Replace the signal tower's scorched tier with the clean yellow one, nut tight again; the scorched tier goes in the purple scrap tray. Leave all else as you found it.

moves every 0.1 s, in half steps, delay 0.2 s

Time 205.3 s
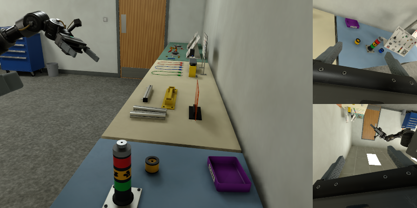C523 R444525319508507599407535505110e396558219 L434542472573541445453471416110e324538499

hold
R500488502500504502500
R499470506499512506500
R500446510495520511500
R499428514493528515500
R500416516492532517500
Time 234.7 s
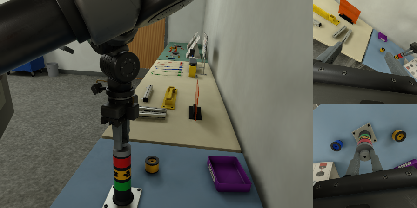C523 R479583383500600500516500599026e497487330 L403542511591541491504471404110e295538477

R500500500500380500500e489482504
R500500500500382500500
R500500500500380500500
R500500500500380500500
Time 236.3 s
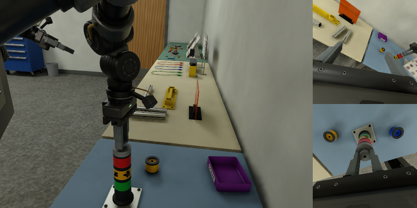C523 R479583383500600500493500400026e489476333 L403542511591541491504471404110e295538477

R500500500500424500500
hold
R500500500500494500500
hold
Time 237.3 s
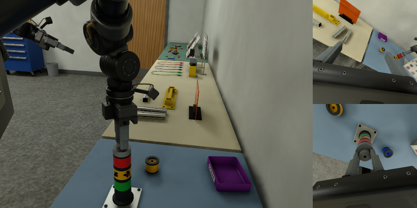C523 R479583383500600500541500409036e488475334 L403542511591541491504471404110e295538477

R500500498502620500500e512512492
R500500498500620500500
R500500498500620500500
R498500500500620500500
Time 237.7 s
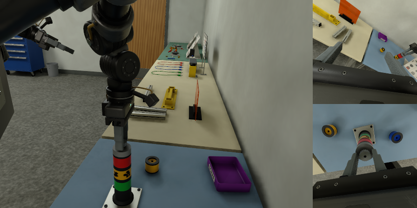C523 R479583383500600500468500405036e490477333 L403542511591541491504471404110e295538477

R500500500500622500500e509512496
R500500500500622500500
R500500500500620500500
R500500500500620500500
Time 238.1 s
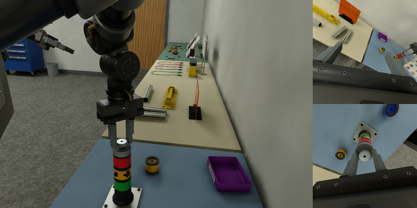C523 R479583383500600500409500458036e492480332 L403542511591541491504471404110e295538477

R500500498500620500500e506512499
R500500500500620500500
R500500500500620500500
R500500500500620500500
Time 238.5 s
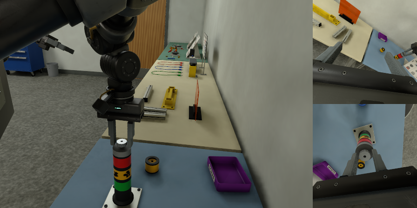C523 R479583383500600500407500537036e494483331 L403542511591541491504471404110e295538477

R500500500500620500500
R500500498498620500500e506512501
R500500500498620500500
R500500500500620500500
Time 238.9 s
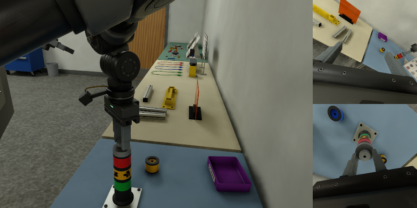C523 R479583383500600500462499592036e497486330 L403542511591541491504471404110e295538477

R498500500500618500500e507512497
R500500498500620500500
R500500498500620500500
R500500500500622500500
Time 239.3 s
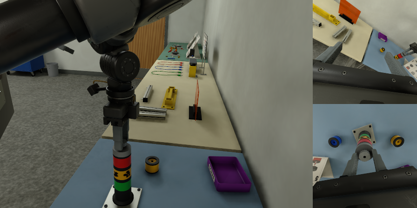C523 R479583383500600500541500591036e498488330 L403542511591541491504471404110e295538477

R500500500500620500500e506512501
R500500500500620500500
R500500500500620500500
R498502498500620500500e506516499
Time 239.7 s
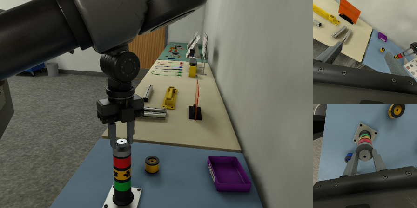C523 R479583383500600500594500533036e499491330 L403542511591541491504471404110e295538477

R500500500500612500464
R500500500500574500500
R500500500500524500500
R500500500500458500500e496490499
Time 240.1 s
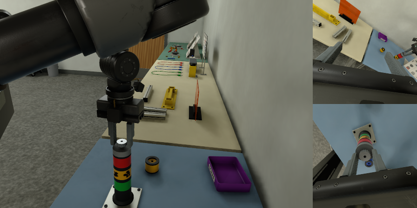C523 R479583383500600500591500458028e501494330 L403542511591541491504471404110e295538477

R500500500500412500500
R500498500500386500500
R500498500500378500500
R500498500500380500500e491482502
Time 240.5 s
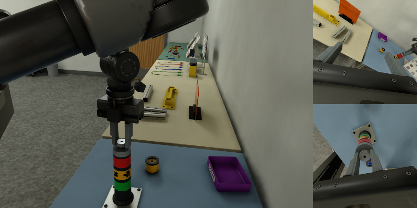C523 R479583383500600500599500488027e500492330 L403542511591541491504471404110e295538477

R500498500500378500500
R500498500500380500500
R500498500500380500500e491484502
R500498500500380500500
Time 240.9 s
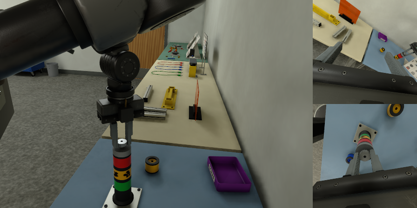C523 R479583383500600500577500564027e499490330 L403542511591541491504471404110e295538477

R500498500500382500500
R500498500500380500500e489482502
R500498500500378500500
R500498500500380500500
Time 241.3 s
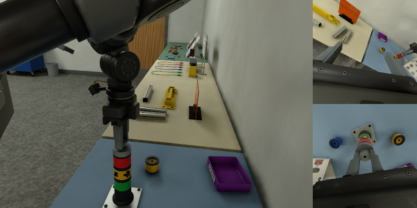C523 R479583383500600500507500600027e497487330 L403542511591541491504471404110e295538477

R500496500500380500500
R500496500500380500500e489482504
R500496500500380500500
R500496500500380500500
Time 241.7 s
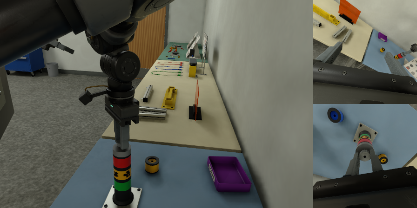C523 R479583383500600500432500573027e495484331 L403542511591541491504471404110e295538477

R500496500500380500500e489482504
R500496500500380500500
R500496500500382500500
R500496500500382500500e487482501
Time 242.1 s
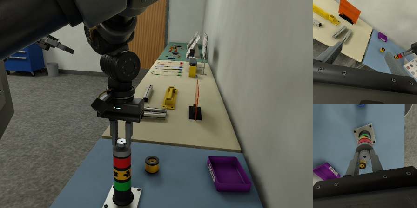C523 R479583383500600500400500501027e493481332 L403542511591541491504471404110e295538477

R500496500500380500500
R500496500500378500500
R500496500500378500500
R500496500500380500500e485480503
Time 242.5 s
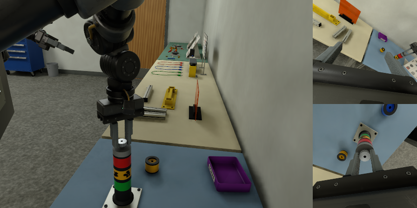C523 R479583383500600500430500429027e491478332 L403542511591541491504471404110e295538477

R500498500500380500500
R500498500500378500500
R498498500500388500500
R500500498500426500500e491488504
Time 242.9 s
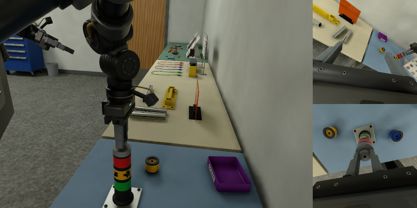C523 R479582383500600500503500400027e488475333 L403542511591541491504471404110e295538477

R500500498500468500500
hold
hold
hold
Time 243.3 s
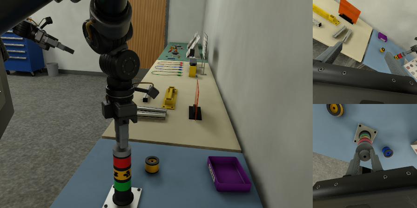C523 R479582383500600500545500411027e487473334 L403542511591541491504471404110e295538477

R500478500 L522506484503508503464
R502456498502502500500 L548514470507516504500
R516446500509508496500 L577524452511524507500
R531452499517514489500 L591528443513528507500
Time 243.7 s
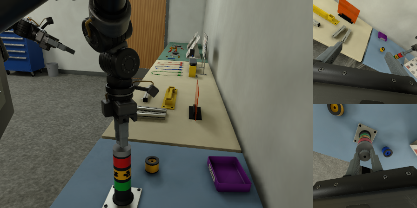C523 R479578383500600500545500411027e486471332 L407543509590542488500473404099e297537480

R544464496522520484500 L601532437514532509500
R550474495524522483500 L603532435516532510500e585482585
R550480495526524483500 L601534437516532510500
R552480497527524481500 L601532437516532510500
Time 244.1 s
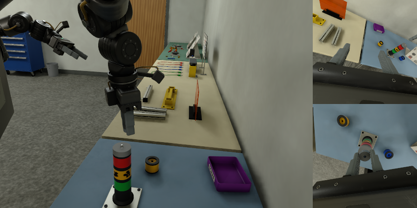C523 R486571383510599513535509407027e486467322 L425549497583549475481481403074e309533494

R550480497527524481500 L599532436514532509500
R550480495527524481500 L597532434514532509500
R550478495529524482500e503496462 L593534427513532507500
R553478494529524482500 L586534419513532507500
